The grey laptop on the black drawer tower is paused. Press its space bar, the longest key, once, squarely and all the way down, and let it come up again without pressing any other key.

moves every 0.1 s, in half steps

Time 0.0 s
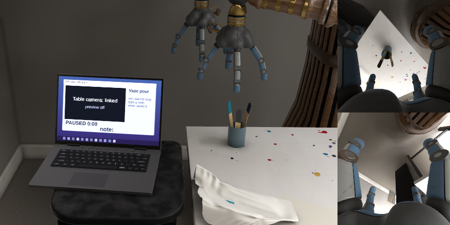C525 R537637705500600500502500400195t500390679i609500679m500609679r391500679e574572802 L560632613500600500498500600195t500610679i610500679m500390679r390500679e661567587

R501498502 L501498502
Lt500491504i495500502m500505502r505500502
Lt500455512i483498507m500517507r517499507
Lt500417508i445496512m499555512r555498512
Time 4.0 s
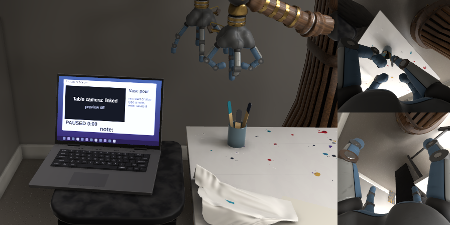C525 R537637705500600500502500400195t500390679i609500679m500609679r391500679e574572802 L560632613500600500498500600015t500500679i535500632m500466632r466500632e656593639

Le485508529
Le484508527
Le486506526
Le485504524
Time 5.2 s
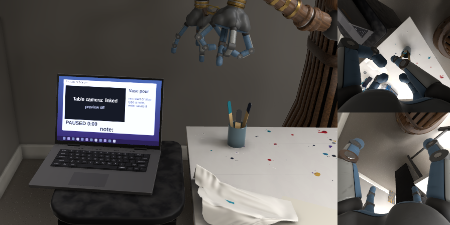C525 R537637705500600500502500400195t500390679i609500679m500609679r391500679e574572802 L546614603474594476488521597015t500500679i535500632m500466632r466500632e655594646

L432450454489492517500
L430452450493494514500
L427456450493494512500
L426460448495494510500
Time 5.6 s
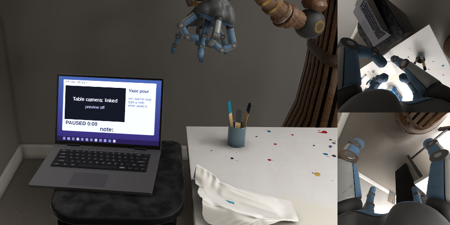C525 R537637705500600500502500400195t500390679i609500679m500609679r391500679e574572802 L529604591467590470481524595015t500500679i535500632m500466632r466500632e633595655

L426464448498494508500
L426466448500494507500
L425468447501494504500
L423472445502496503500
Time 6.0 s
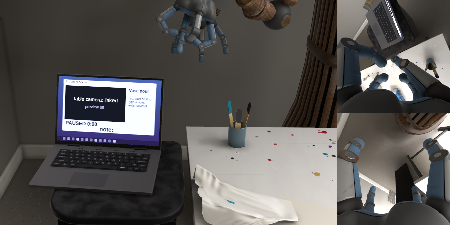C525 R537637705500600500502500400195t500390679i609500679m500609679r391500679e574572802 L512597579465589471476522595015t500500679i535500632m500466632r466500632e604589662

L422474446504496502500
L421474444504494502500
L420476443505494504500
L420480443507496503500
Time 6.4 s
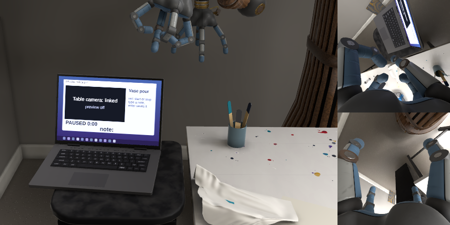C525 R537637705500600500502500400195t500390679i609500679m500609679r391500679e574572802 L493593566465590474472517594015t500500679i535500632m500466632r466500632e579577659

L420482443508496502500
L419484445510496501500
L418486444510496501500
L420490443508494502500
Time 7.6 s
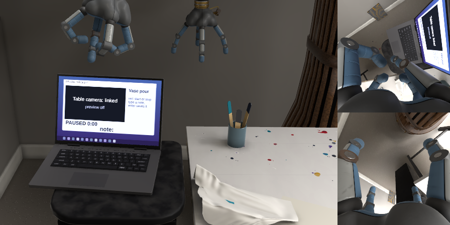C525 R537637705500600500502500400195t500390679i609500679m500609679r391500679e574572802 L454591538466593487464500593015t500500679i535500632m500466632r466500632e548535625

hold
hold
hold
L505496504
L506494506
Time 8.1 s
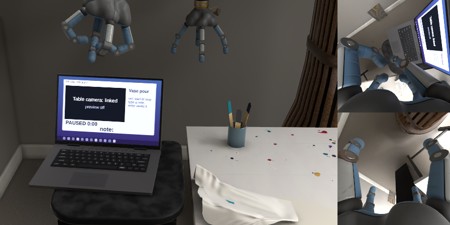C525 R537637705500600500502500400195t500390679i609500679m500609679r391500679e574572802 L454591538466593487464500593015t500500679i535500632m500466632r466500632e549536625

hold
hold
hold
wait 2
L502500503
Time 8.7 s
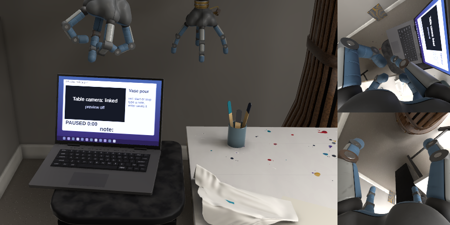C525 R537637705500600500502500400195t500390679i609500679m500609679r391500679e574572802 L455591538466593487464500593015t500500679i535500632m500466632r466500632e549536626

Re494504499 L502504503e496496493
Re493510497 L504508502e496502493
Re492512498 L504510502e497508492
R501496502e491514497 L504514502e497512492
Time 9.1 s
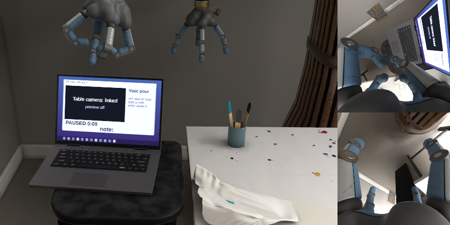C525 R537638705500600500502500400195t500390679i609500679m500609679r391500679e573574803 L454594538466593487464500593015t500500679i535500632m500466632r466500632e548538626

Re489516498 L504518502e497514492
Re489518498 L502522503e497518492
Re489520498 L502524503e497522492
Re487522499 L504528502e500526493
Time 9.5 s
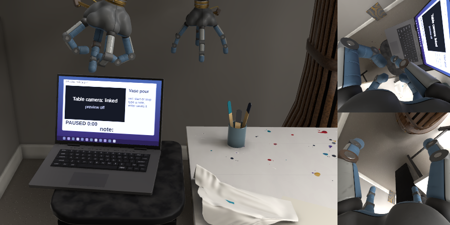C525 R537637705500600500502500400195t500390679i609500679m500609679r391500679e572578803 L454599538466593487464500593015t500500679i535500632m500466632r466500632e548544626

Re486524497 L504530502e499528491
Re485526495 L504532502e497530492
Re485528495 L502534503e498532494
R504498502e485528495 L502536503e498532494
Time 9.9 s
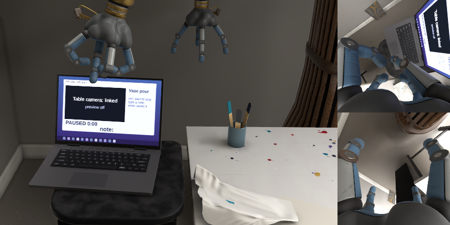C525 R537637705500600500502500400195t500390679i609500679m500609679r391500679e569585802 L454608538466593487464500593015t500500679i535500632m500466632r466500632e548552626

Re483526496 L502538503e500532493
Re482526495 L502538503e500532493
Re484528494 L504540502e500534493
Re484528494 L504540502e500534493
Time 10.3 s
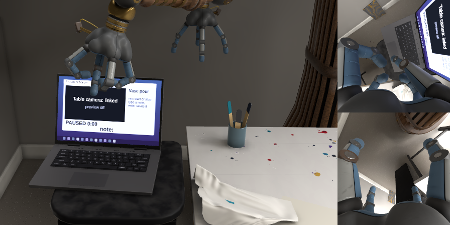C525 R537637705500600500502500400195t500390679i609500679m500609679r391500679e567591802 L454617538466593487464500593015t500500679i535500632m500466632r466500632e548561626

Re484526494 L504542502e500534493
Re484526494 L502536503e500532493
Re484526494 L502534503e498532494
Re483526492 L504536502e498532494
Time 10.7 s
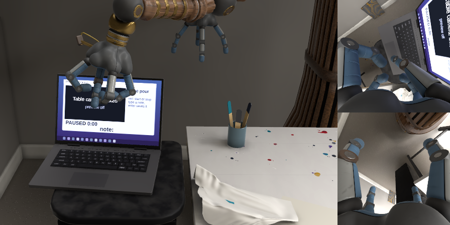C525 R537637705500600500502500400195t500390679i609500679m500609679r391500679e564597801 L454627538466593487464500593015t500500679i535500632m500466632r466500632e548569626

Re483524492 L504536502e500534493
Re483524492 L502532503e499532491
Re481522493 L502532503e497530492
Re476516496 L504532502e498530494
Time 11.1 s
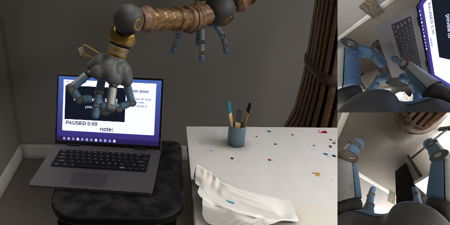C525 R537637705500600500502500400195t500390679i609500679m500609679r391500679e560603800 L454635538466593487464500593015t500500679i535500632m500466632r466500632e548578626

Re471508500 L504532502e498530494
R501500502e471506502 L502528503e497530492
Re474508500 L502524503e497528492
Re478506500 L504522502e497524492
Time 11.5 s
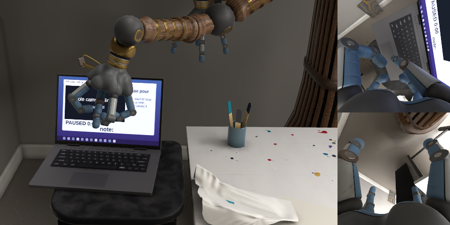C525 R537637705500600500502500400195t500390679i609500679m500609679r391500679e555605800 L455642538466593487464500593015t500500679i535500632m500466632r466500632e548586626

Re482502502 L504518502e497516492
Re485500503 L502516503e499512491
Re488500500 L502512503e499508491
Re491502501 L504510502e497506492
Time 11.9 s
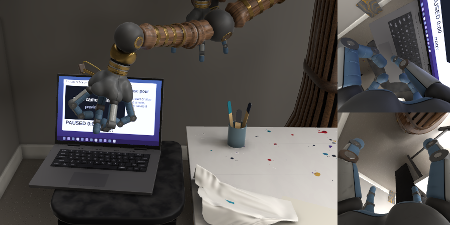C525 R537637705500600500502500400195t500390679i609500679m500609679r391500679e551606800 L455647539466593487464500593015t500500679i535500632m500466632r466500632e548591626

R501502502 L503504501e497500492
Le499496491
hold
R504500502
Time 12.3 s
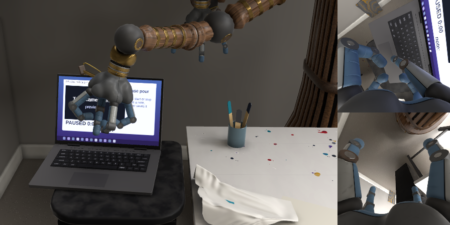C525 R537637705500600500502500400195t500390679i609500679m500609679r391500679e551606800 L455647538466593487464500593015t500500679i535500632m500466632r466500632e548592626

hold
L502498503
hold
L501524502
L501558497
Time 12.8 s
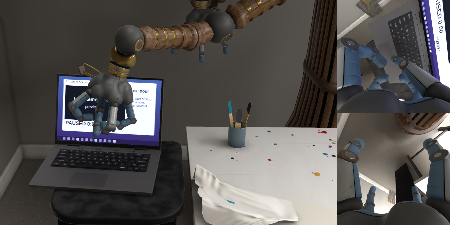C525 R537637705500600500502500400195t500390679i609500679m500609679r391500679e551606800 L454650538466593487464500593015t500500679i535500632m500466632r466500632e549592625

L499578496
L499580496500500500500
L502564499
L504540502
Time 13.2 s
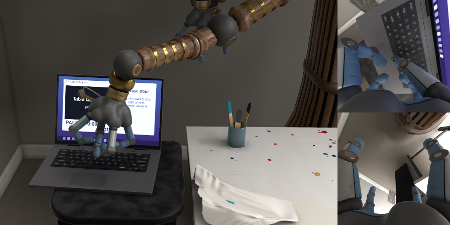C525 R537638704500600500502500400195t500390679i609500679m500609679r391500679e551606800 L454667537467593487464500593015t500500679i535500632m500466632r466500632e551593620

R502498503 L505520504
L502508503
hold
hold
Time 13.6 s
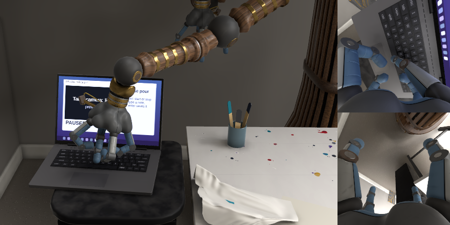C525 R537637705500600500502500400195t500390679i609500679m500609679r391500679e551606800 L454670537467593487464500593015t500500679i535500632m500466632r466500632e552594620

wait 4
L504496502
hold
hold
L504500502
L504506502
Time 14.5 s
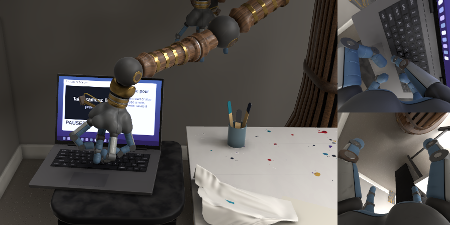C525 R537637705500600500502500400195t500390679i609500679m500609679r391500679e551606800 L454671537467593487464500593015t500500679i535500632m500466632r466500632e552594619

L504510502
L504508502
L504508502
L504506502
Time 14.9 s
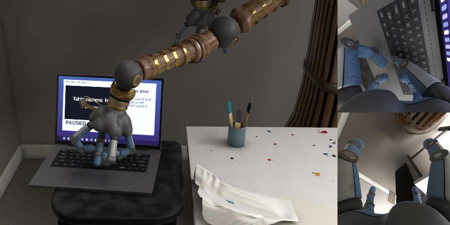C525 R537637705500600500502500400195t500390679i609500679m500609679r391500679e551606800 L454673537466593487464500593014t500500679i535500632m500466632r466500632e552594619

L504506502
L504502502
L506480501
L507452503
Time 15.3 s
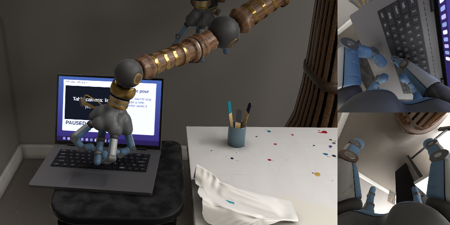C525 R537638704500600500502500400195t500390679i609500679m500609679r391500679e551606800 L454670537466593487464500593015t500500679i535500632m500466632r466500632e552594619

L507420507
L513402513
L520396516
L525398520
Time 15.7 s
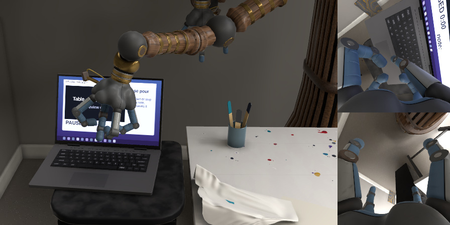C525 R537637705500600500502500400195t500390679i609500679m500609679r391500679e551606800 L457649539466593487464500593015t500500679i535500632m500466632r466500632e550595626

L531404523e484492530
L540408529
L547414536
L552424540
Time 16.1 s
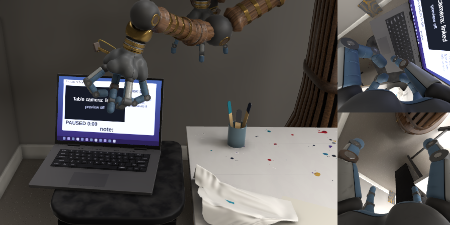C525 R537637705500600500502500400195t500390679i609500679m500609679r391500679e551606800 L466630546466593486464500593015t500500679i535500632m500466632r466500632e548597635

L547444536
L535464525
L519482514
hold
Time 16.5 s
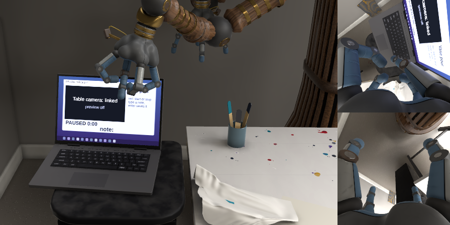C525 R537637705500600500502500400195t500390679i609500679m500609679r391500679e551606800 L472624550466593487464500593015t500500679i535500632m500466632r466500632e549600640

hold
hold
hold
hold
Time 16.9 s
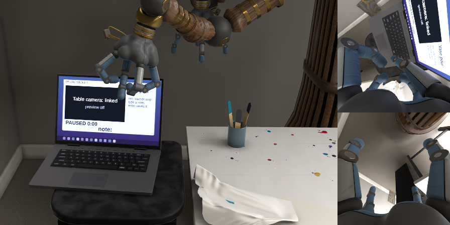C525 R537637705500600500502500400195t500390679i609500679m500609679r391500679e551606800 L472624550466593487464500593015t500500679i535500632m500466632r466500632e548599640

hold
hold
hold
hold
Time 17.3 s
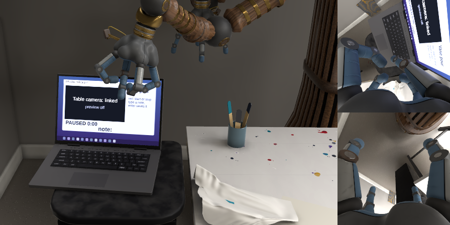C525 R537637705500600500502500400195t500390679i609500679m500609679r391500679e551606800 L472624550467593487464500593015t500500679i535500632m500466632r466500632e548599640

done
